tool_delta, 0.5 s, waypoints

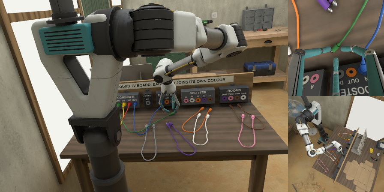R 99 584 1104, 10 97 24, -61 -13 78, 32, tips 0 -23 200, 20 11 200, -19 11 199. Base. Camera 616, -5 40 92, 99 11 0

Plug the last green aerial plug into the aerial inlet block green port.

R512498515500500497497t500503500i497499500m502499500 B500500500
